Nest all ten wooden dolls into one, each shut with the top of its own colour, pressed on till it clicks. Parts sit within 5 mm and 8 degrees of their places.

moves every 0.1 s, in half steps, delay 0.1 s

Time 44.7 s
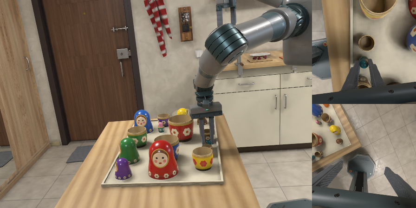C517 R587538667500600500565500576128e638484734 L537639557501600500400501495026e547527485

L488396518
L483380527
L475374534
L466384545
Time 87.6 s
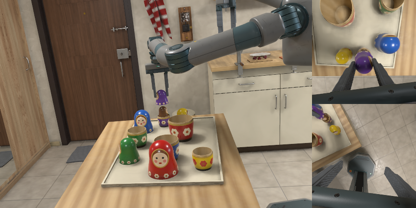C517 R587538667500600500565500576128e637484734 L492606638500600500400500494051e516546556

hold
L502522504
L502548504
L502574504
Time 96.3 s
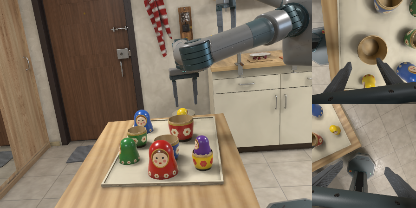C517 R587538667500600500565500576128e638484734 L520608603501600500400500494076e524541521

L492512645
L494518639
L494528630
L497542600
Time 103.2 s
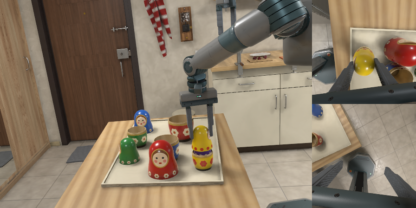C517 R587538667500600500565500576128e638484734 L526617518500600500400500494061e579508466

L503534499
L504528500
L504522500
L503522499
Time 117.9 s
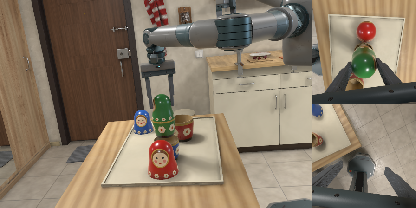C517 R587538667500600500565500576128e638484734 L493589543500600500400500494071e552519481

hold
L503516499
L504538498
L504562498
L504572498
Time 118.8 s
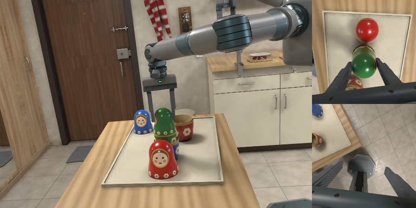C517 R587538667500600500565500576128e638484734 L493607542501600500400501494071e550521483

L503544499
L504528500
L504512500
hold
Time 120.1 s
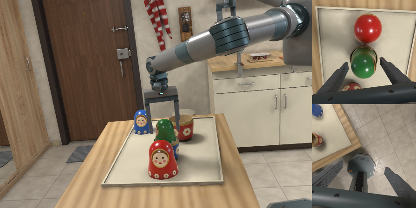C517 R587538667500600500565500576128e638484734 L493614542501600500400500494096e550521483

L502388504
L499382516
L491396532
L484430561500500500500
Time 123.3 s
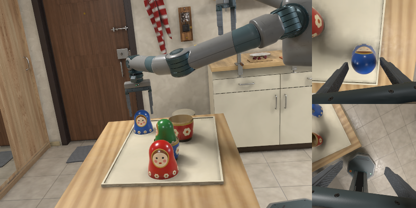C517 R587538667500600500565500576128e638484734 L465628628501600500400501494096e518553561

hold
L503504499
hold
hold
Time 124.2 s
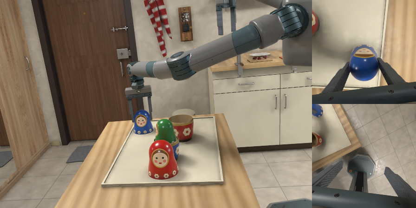C517 R587538667500600500565500576128e638484734 L465632628500600500400500494081e518554562

L507472490500500500490
L511446476
L518418454
L525404433
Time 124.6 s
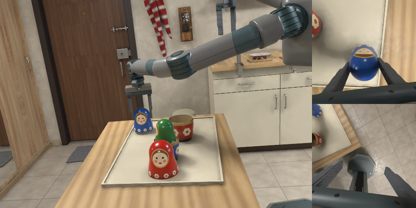C517 R587538667500600500565500576128e638484734 L466626625500600500400500494081e517551556

L530400417500500500500
L534402407
L537408402
L537412398
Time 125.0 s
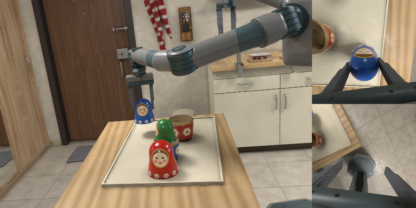C517 R587538667500600500565500576128e638484734 L470610610499600500400499494081e518544539

L539420392
L542428387
L542434384
L543438382
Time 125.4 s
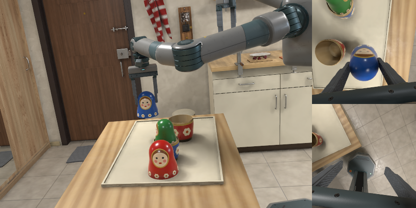C517 R587538667500600500565500576128e638484734 L476598592499600500400499494081e523537521

L544440381
L544442381
L544442381
L543442382
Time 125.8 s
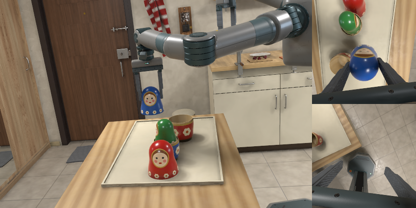C517 R587538667500600500565500576128e638484734 L483588572500600500400500494081e533530503

L543442382
L543446382
L540462390
L536480404
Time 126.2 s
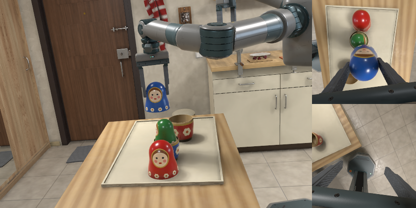C517 R587538667500600500565500576128e638484734 L490580553500600500400500494081e545523488

L527508429
L519530453
L512530474
L507518490
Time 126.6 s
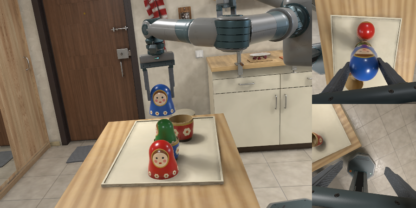C517 R587538667500600500565500576128e638484734 L493583543500600500400500494081e552519482

hold
hold
hold
L504524498
L503554495
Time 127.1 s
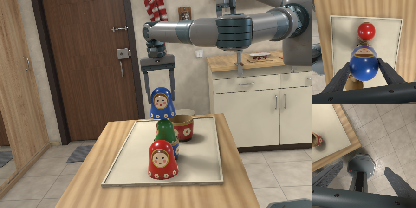C517 R587538667500600500565500576128e638484734 L493584543500600500400500494081e552519481

L503582495
L504592498
L504596500
L504592500
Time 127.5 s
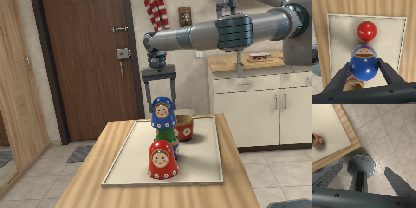C517 R587538667500600500565500576128e638484734 L493598542500600500400500494081e552520482

L504578500
L503562499
L503548499
L503538499
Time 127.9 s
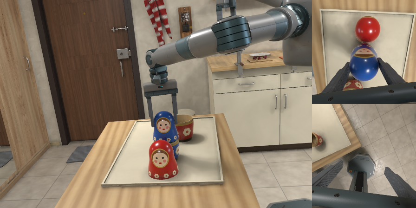C517 R587538667500600500565500576128e638484734 L493611542500600500400500494081e550521483

L503526499
hold
L503524499
hold
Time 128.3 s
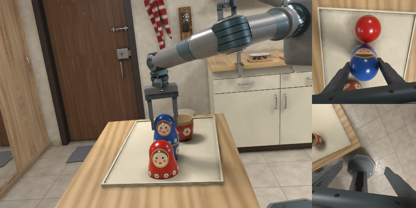C517 R588538667500600500565500576128e637484734 L493612542500600500400500494081e550522483

hold
hold
L507500504
L508474510
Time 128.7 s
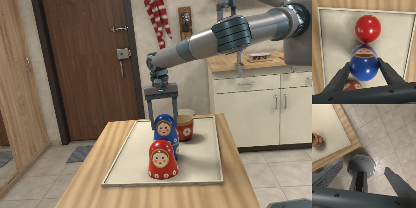C517 R588538667500600500565500576128e637485734 L493612542500600500400500494081e550522483

L511448519
L514424530
L523404546
L531394563
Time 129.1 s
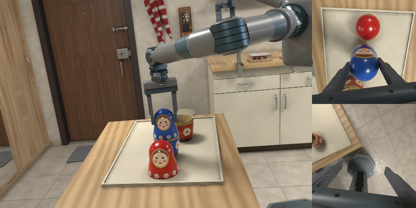C517 R587538667500600500565500576128e638484734 L494603546500600500400500494081e550521483

L534394577
L534400587
L538412596
L542422604e443522558
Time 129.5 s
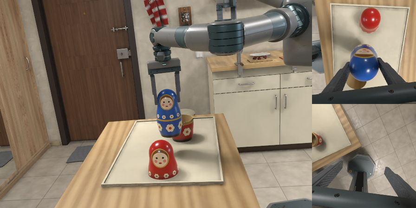C517 R587538667500600500565500576128e638484734 L500587560500600500400500494081e545524488

L547434611e437520571
L551446616e433520581
L549466615e435520586
L544486605
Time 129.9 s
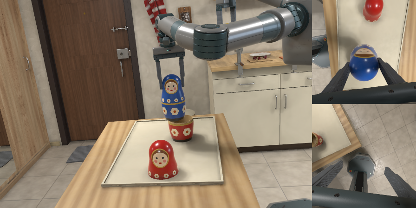C517 R587538667500600500565500576128e638484734 L507578579500600500400500494081e534527500

L533510581
L525528554
L516528527
L511514512
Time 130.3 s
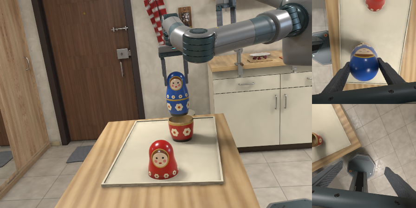C517 R587538667500600500565500576128e638484734 L511581590500600500400500494081e529530508

hold
hold
hold
hold
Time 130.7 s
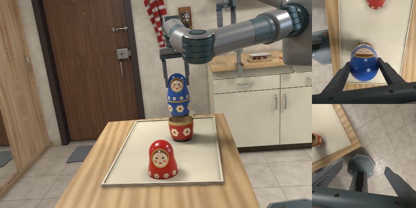C517 R587538667500600500565500576128e638484734 L512582590500600500400500494081e529530509

L503496499
hold
L503506499
L505528503
L504552505
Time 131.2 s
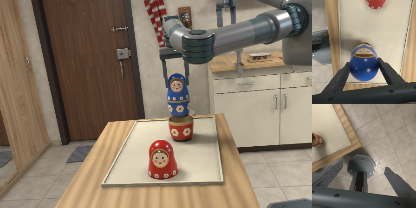C517 R587538667500600500565500576128e638484734 L512583590500600500400500494081e529531508

L504570505
L503578502
L504582500
L504580500
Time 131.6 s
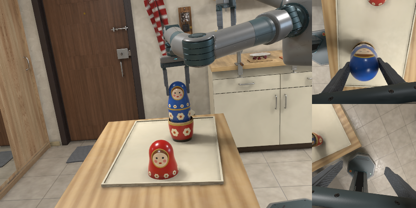C517 R587538667500600500565500576128e638484734 L512595591500600500400500494081e530534508

L504576500
L504562500
L504544500
L503526499
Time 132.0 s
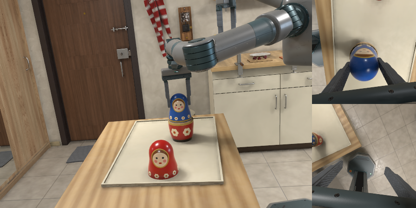C517 R587538667500600500565500576128e638484734 L512608591500600500400500494081e530538508

hold
hold
hold
L504498500500500500527
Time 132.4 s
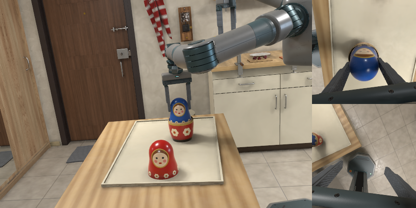C517 R587538667500600500565500576128e638484734 L512611591500600500400500494081e530538508

hold
hold
hold
L503496499
L503474499
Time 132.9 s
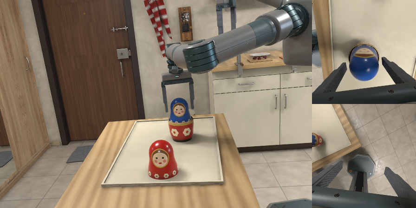C517 R587538667500600500565500576128e638484734 L512611591500600500400500494108e530538508

L502444501
L501410498
L502388497
L498386484
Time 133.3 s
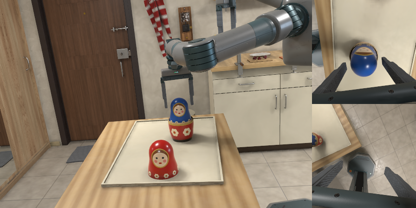C517 R587538667500600500565500576128e638484734 L512602591500600500400500494108e530535508

L494398472
L484428447
L478460424
L471490398
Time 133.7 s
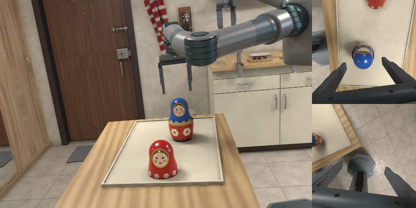C517 R587538667500600500565500576128e638484734 L510586586500600500400500494108e533530502

L468510384
L465520377
L463526376
L463528376
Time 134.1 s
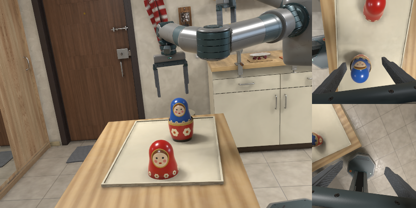C517 R587538667500600500565500576128e638484734 L504588567501600500400501494108e544524489

L461528377
L461526377
L462526375e548476459
L463528376
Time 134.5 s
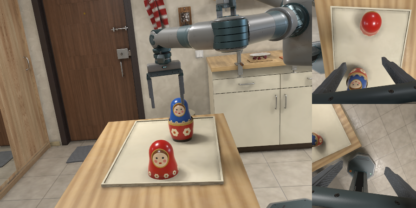C517 R587538667500600500565500576128e638484734 L497593546501600500400501494108e553518480

L465530377
L467538386
L469546394
L477556421
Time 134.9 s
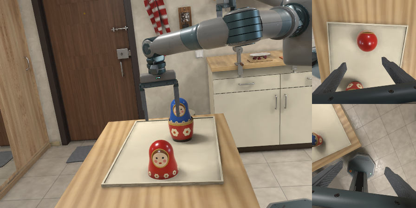C517 R587538667500600500565500576128e638484734 L491599526501600500400501494108e559515476

L484560447
L495546475
L499524490
hold
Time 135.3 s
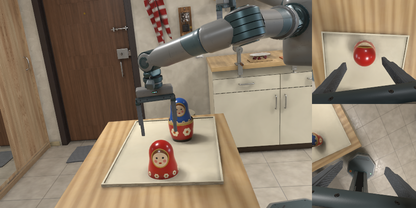C517 R587538667500600500565500576128e638484734 L488608517501600500400501494108e559515477

hold
hold
hold
L502524497
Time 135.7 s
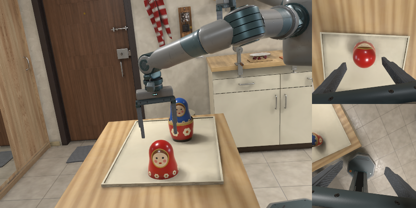C517 R587538667500600500565500576128e638484734 L488609517500600500400500494108e559515476

L502552497
L502580497
L501590498
L503588499
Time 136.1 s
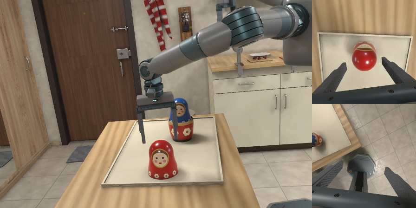C517 R587538667500600500565500576128e638484734 L488618516501600500400501494108e556517478

L503578499
L503550499
hold
hold
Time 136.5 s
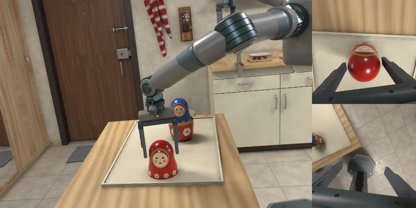C517 R587538667500600500565500576128e638484734 L488630516501600500400501494108e553520481

hold
hold
hold
L502498501500500500460
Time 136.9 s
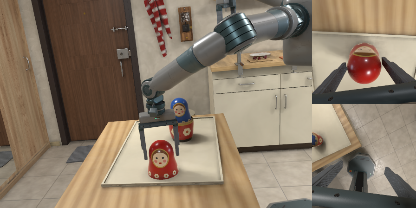C517 R587538667500600500565500576128e638484734 L488630516500600500400500494108e553520481

L503498499500500500460
L504498500500500500460
L504498500500500500490
L506484506500500500490
L508458517500500500490
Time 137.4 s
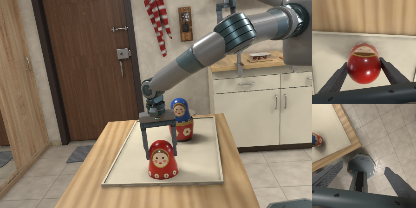C517 R587538667500600500565500576128e638484734 L488630516500600500400500494092e553520481

L514428538
L523408560
L530400582
L535400594
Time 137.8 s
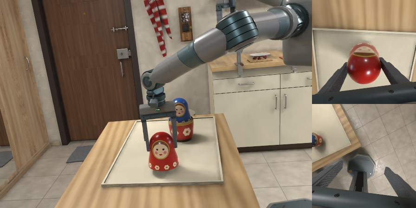C517 R587538667500600500565500576128e638484734 L490620523500600500400500494092e555518479

L534402598
L535406601
L536406602
L538408603
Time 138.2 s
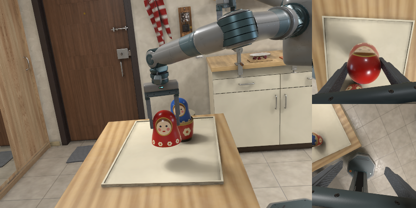C517 R587538667500600500565500576128e638484734 L495604539500600500400500494092e553518480

L538406603
L538408603
L537408605
L537412605
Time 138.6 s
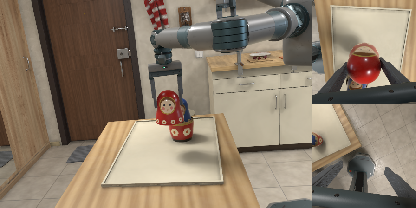C517 R587538667500600500565500576128e638484734 L501589556500600500400500494092e546522486

Re495502497 L537418608e433524574
L540424612
L540436612
L540456607
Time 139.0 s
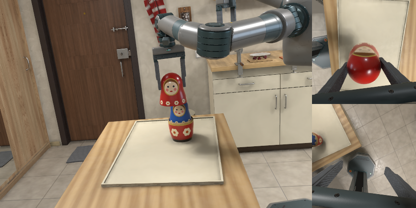C517 R587538667500600500565500576128e638484734 L506575574500600500400500494092e535526499

L533484588
L524516566
L515530539
hold
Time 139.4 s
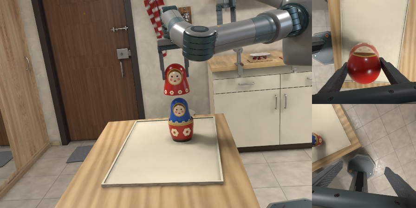C517 R587538667500600500565500576128e638484734 L511574589501600499400501494092e528529509

L506510506502500501500
L506500502
hold
hold
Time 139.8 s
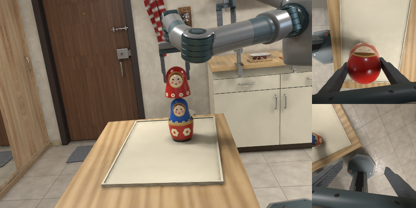C517 R587538667500600500565500576128e638484734 L512576590500600500400500494092e528529509

L502520504
L502546504
L504572505
L503582502
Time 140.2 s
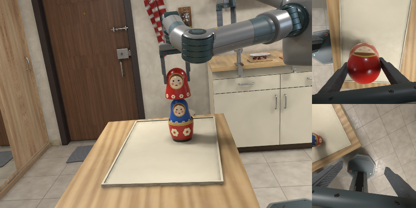C517 R587538667500600500565500576128e638484734 L512581591500600500400500494092e529531509

L504588500
L503588499
L504586500
L504580500
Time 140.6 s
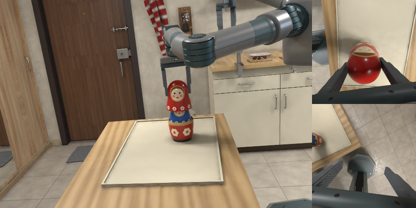C517 R587538667500600500565500576128e638484734 L512596591501600500400501494092e530535508

L504566500
L503552499
L503538499
L503532499e499502502
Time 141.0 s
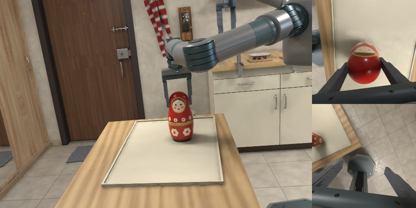C517 R587538667500600500565500576128e638484734 L512607591500600500400500494092e530538508

L504526500e499504502
L503526499
L503526499
hold
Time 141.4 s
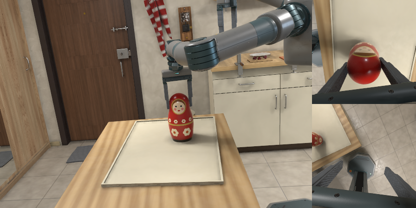C517 R588538667500600500565500576128e637484734 L512607591500600500400500494092e530537508

hold
hold
L503512499
L503500499
L503486499
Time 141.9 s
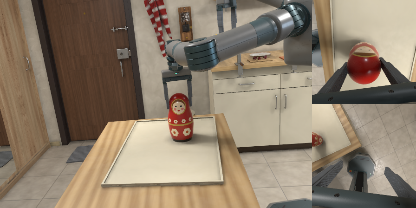C517 R587538667500600500565500576128e637484734 L512607591500600500400500494092e530537508

L504476500
L504474500
hold
hold
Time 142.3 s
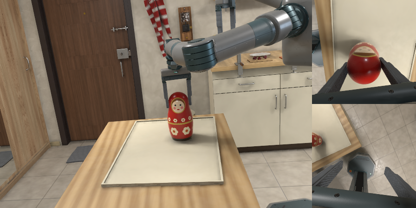C517 R587538667500600500565500576128e638484734 L512605591500600500400500494092e530537508

L504490500
hold
hold
L502504501
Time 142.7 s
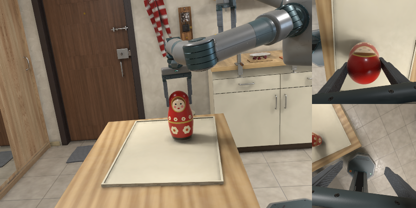C517 R587538667500600500565500576128e638484734 L512605591500600500400500494092e530536508

L503514499
L504514500
hold
hold
